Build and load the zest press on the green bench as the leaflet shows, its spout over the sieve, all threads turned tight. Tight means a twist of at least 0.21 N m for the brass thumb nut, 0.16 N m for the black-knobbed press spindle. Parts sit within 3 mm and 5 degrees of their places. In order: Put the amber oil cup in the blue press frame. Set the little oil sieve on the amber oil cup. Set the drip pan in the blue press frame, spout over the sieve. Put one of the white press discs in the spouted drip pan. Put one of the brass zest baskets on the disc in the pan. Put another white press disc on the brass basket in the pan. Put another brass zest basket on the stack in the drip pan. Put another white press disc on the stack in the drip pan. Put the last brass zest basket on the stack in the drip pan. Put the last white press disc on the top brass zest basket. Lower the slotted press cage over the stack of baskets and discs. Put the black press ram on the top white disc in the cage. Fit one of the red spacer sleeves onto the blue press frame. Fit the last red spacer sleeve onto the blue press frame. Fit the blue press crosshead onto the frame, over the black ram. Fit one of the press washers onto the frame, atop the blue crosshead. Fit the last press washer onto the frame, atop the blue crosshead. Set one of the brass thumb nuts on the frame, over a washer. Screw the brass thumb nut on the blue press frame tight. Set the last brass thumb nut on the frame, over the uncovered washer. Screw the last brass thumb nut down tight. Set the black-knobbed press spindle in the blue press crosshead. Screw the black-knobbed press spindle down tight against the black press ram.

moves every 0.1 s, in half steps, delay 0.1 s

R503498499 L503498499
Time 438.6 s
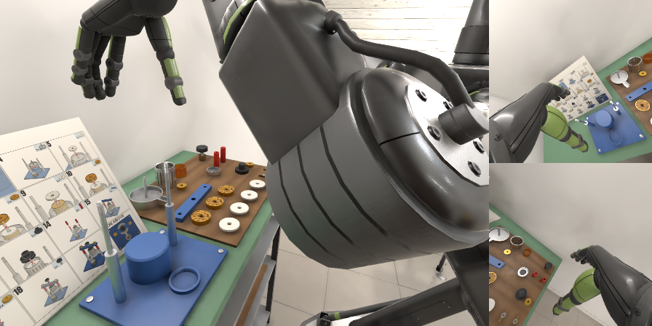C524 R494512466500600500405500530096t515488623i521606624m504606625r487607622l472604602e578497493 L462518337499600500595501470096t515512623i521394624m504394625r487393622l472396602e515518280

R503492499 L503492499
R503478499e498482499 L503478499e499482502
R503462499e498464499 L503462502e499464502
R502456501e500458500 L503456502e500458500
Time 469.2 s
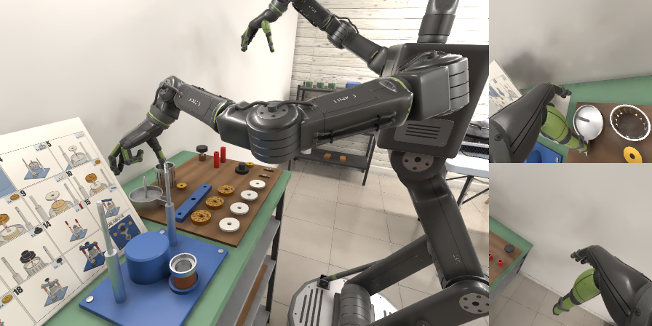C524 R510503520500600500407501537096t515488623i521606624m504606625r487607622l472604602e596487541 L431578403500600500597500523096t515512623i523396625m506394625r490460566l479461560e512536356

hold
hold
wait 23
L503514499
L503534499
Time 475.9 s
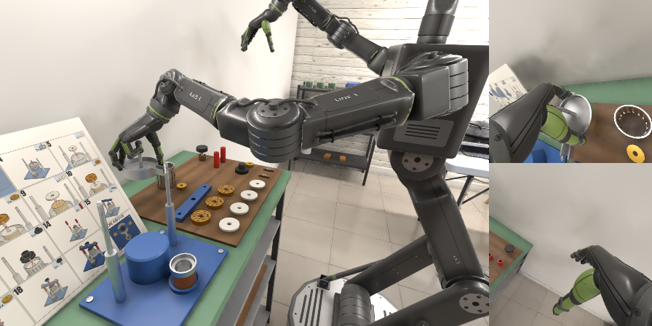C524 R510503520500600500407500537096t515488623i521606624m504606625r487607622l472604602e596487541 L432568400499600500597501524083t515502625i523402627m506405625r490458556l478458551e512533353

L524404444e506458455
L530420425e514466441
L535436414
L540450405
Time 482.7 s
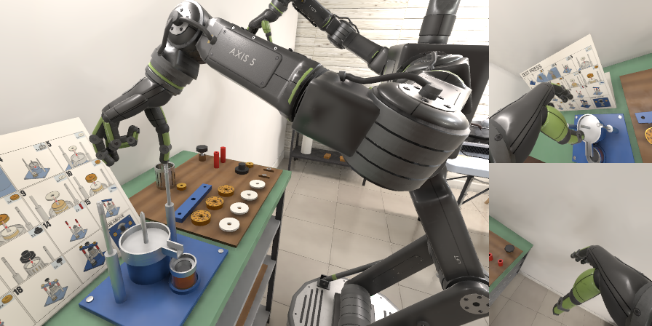C524 R509503520500600500407501537096t515488623i521606624m504606625r487607622l472604602e596487541 L452547354499600499600501502067t515492625i523410626m506408625r490460565l479461558e535522312

L510506562500538500500i500499500
L522504553500538500500
L537504540501538498500
L548504533503538499500
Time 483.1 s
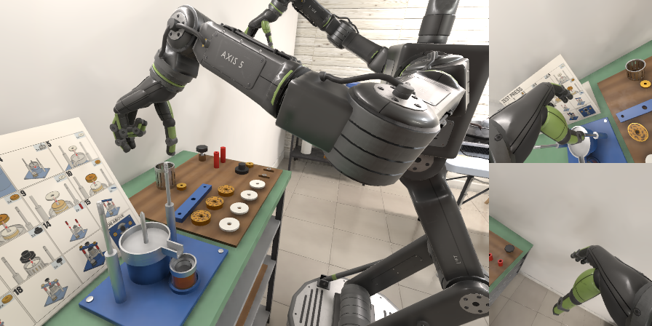C524 R510503520500600500407501537096t515488623i521606624m504606625r487607622l472604602e596487541 L454548367499600499596500473072t515496625i524409626m506409625r490460566l479461560e534523313

L560502524502538501500
L570502518500538500500
L575504514501538498500
L576508512501538498500
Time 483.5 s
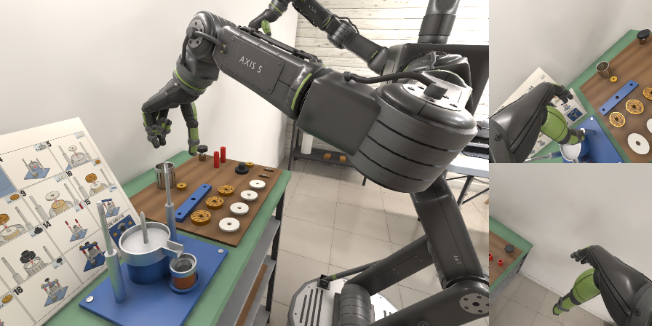C524 R510503520500600500407501537096t515488623i521606624m504606625r487607622l472604602e596487541 L465549371499600499587501450072t515496625i524409626m506409625r490460566l479461560e540522309

L576516512501538498500
L575526514501538498500
L569546513501536498500
L558564511500530500500
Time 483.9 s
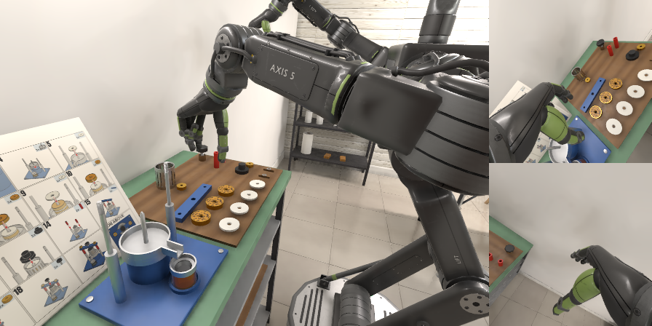C524 R510503520500600500407501537096t515488623i521606624m504606625r487607622l472604602e596487541 L481553374499600500569500427072t515496625i524409626m506409625r490460566l479461560e549518303

L540576507500520500500
L524582503501510498500
L512582500501504498500
L504582500
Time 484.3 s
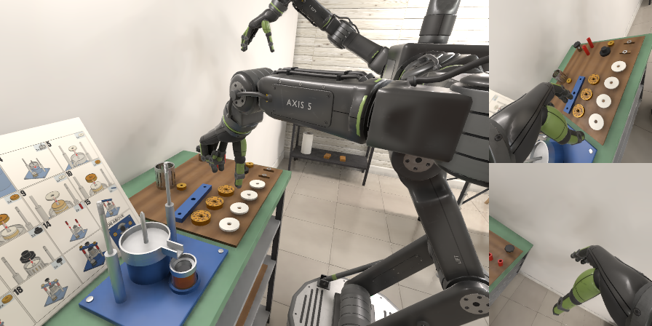C524 R510503520500600500407501537096t515488623i521606624m504606625r487607622l472604602e596487541 L490572376500600500556500417072t515496625i524409626m506409625r490460566l479461560e553517300

L502580501
L503572499
L503556499
L504536500
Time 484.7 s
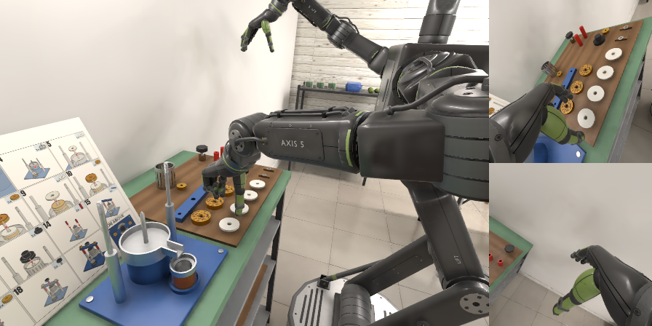C524 R509503520500600500407501537096t515488623i521606624m504606625r487607622l472604602e596487541 L490589376500600500555500417072t515496625i524409626m506409625r490460566l479461560e551521301

L502516501
hold
hold
hold
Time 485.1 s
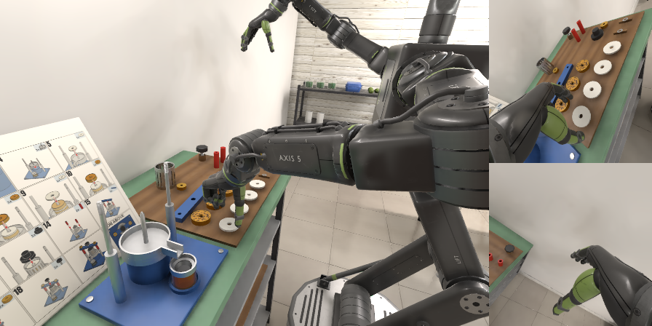C524 R510503520500600500407500537096t515488623i521606624m504606625r487607622l472604602e596487541 L490593376500600500555500417072t515496625i524409626m506409625r490460566l479461560e551522302

L505508503t500496500i500503500m500505500
L507520504
L505526503t500496500i500503500m500505500
L502526501499500502500t500496500i500503500m500505500
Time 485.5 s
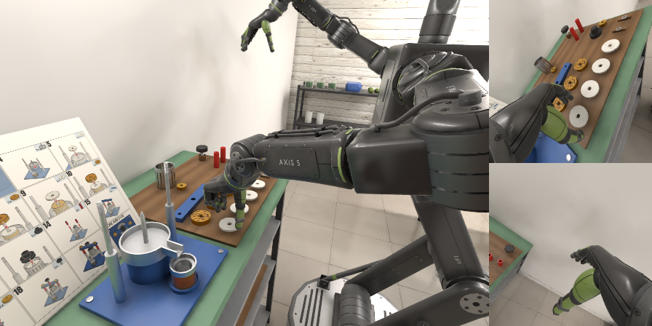C524 R510503520500600500407500537096t515488623i521606624m504606625r487607622l472604602e596487541 L491596376500600500555500417064t515493625i523412626m506414625r490460566l479461560e550523302

L502522501t500496500i500503500m500505500
L502516501t500496500i500503500m500505500
Lt500496500i500504500m500505500
Lt500496500m500505500
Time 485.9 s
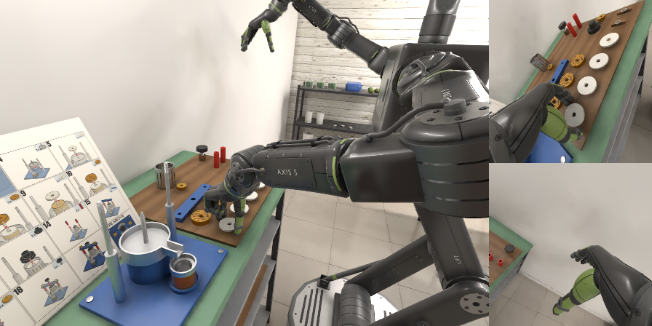C524 R510503520500600500407501537096t515488623i521606624m504606625r487607622l472604602e596487541 L491600376499600499555500417055t515488625i523416626m506420626r490460566l479461560e549525303

Lt500496500i500504500m500505500
Lt500496500i500504500m500505500
Lt500496500i500505500m500505500
Lt500501500i500505500m500501500
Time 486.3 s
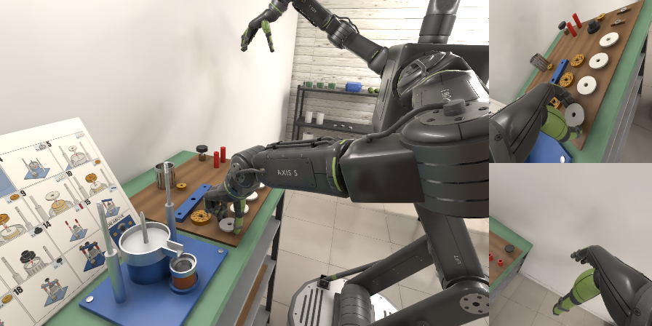C524 R510503520500600500407501537096t515488623i521606624m504606625r487607622l472604602e596487541 L491600376499600499555500417047t515485625i523421626m506425626r490460566l479461560e549525303

Li500506500
Li500506500
Li500506500
Lt500495499i500502499m500503499r500500499
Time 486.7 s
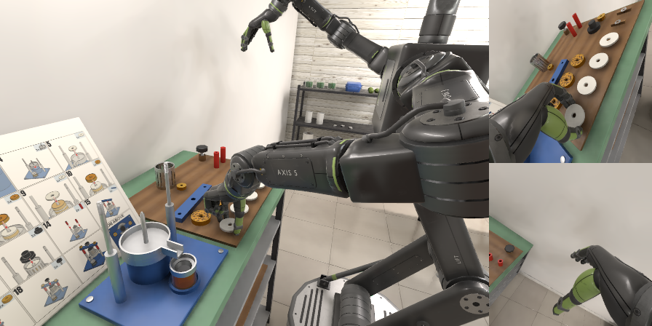C524 R510503520500600500407501537096t515488623i521606624m504606625r487607622l472604602e596487541 L491600376499600499555500417046t515488625i524427626m506425626r490460566l479461560e549525303

Lt501489499i500503499m500505499r500500498l500500498
Lt501484498i499505499m500507498r500500497
L502494501i499506499r500500497l501500497
L502472501t501486498i499508499m500507498r500500497
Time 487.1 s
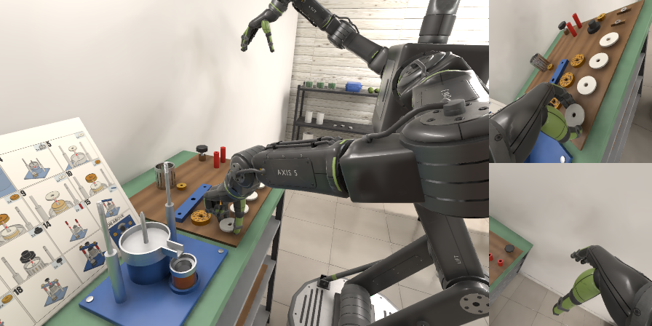C524 R510503520500600500407501537096t515488623i521606624m504606625r487607622l472604602e596487541 L491600376499600499555500417043t515485624i524426626m506427625r490460564l479461558e549525303

L502446501r500500497l501500497
L502418501r500500497
L503398502r499500497l500500498
L503388502r499500497l500500498
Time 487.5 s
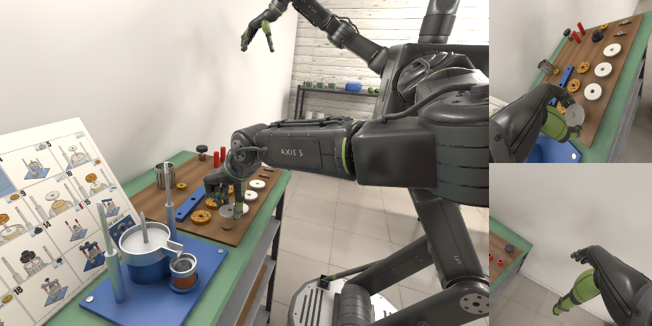C524 R510503520500600500407501537096t515488623i521606624m504606625r487607622l472604602e596487541 L491584376499600499555500417043t515485624i524427626m506427625r490460560l479460555e552519301

L502390501
L494392499501498498500r500499498l500499498
L484394495501494498500
L461408484500488500500
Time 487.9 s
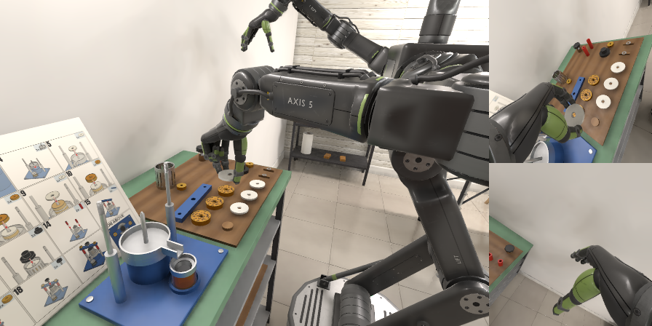C524 R510503520500600500407500537096t515488623i521606624m504606625r487607622l472604602e596487541 L489561376499600500557500418043t515485624i524427626m506427625r490459558l479460552e553517300

L436428474500482500500r500499499l500499499
L417454467500476500500
L408474462499472502500e455514525
L411484450499470502500r500499499
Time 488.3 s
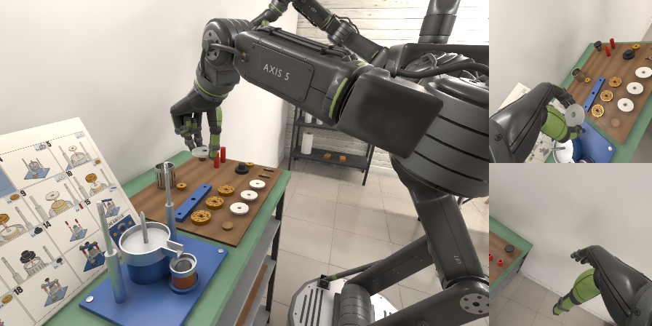C524 R510503520500600500407500537096t515488623i521606624m504606625r487607622l472604602e596487541 L475550370500600500568500427043t515485624i524427626m506427625r490459557l478459552e547520304

L418484438499468502500
L436486423499468502500
L452490411498470503500
L466514415496474502500
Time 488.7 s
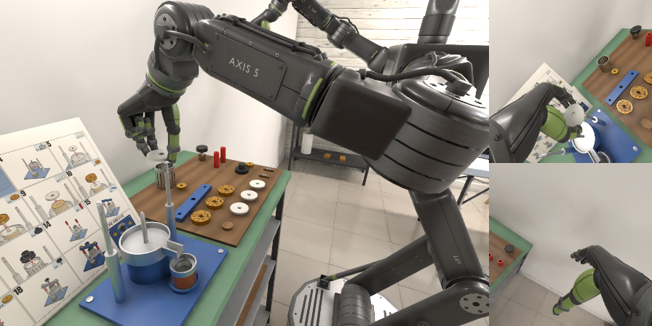C524 R509503520500600500407501537096t515488623i521606624m504606625r487607622l472604602e596487541 L458547355500600500583500445043t515485624i524427626m506427625r490458556l478459551e541521307

L478540431497480501500
L488560461499488502500
L496566484
L501554498
